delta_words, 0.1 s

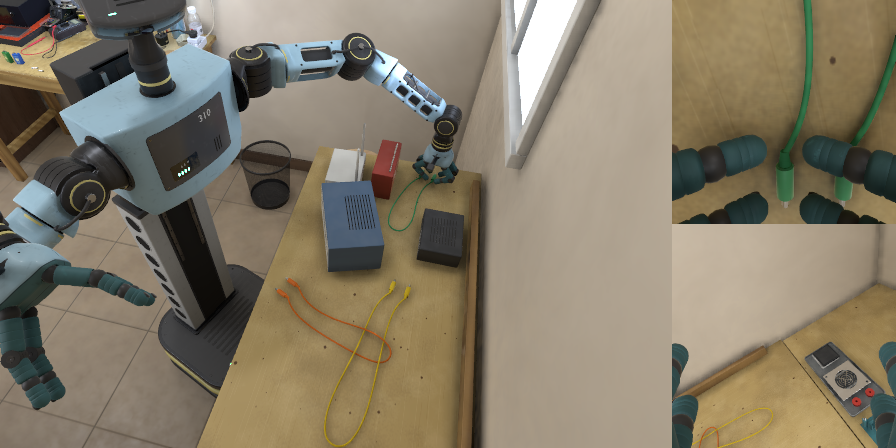R -254 447 201, 75 44 -49, -63 27 -73, 112, tips 19 -66 131, 19 66 131, -19 66 131, -19 -66 131. L 319 931 963, 0 100 -1, -88 0 48, 17, tips 19 17 109, 19 -16 109, -19 -16 109, -19 17 109. Base. Camera 946, 2 77 64, 100 -2 0

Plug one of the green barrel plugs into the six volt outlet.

R right 0r500500500 L left 1 down 3 near 1 tipnear 2 ccw 1 tipleft 1 open 1t500501500i500499501m500499501r500500501 B500500500
